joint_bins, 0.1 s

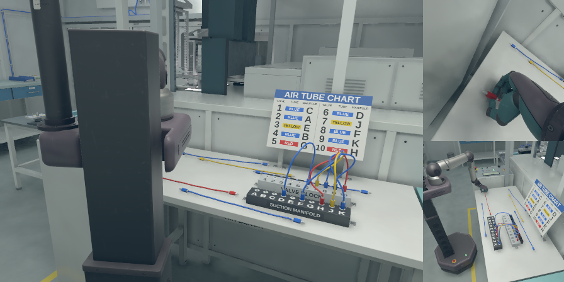R joints -13 86 19 78 59 -39 -33, 590 193 -4, 3 7 -100, 93 -37 0, 4, tips 18 32 107, 18 59 108, 7 43 74, -10 40 66, -21 39 59. Torso joints 881. Base. Camera -658 -225 554, 95 8 -29, 9 -100 2

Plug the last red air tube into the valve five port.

128 127 128 129 128 128 128 0 129 135 124 130 121 123 128 128 127 128 128 127 128 128 127 128 128 128 128
